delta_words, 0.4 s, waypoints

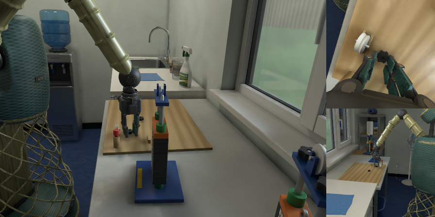R -119 455 936, 1 100 -1, 93 0 37, 28. Base. Camera 494, 1 35 94, 100 -4 0

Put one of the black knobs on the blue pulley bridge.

R right 6 up 79 near 16 ccw 2 tipright 1 close 11 B500500500
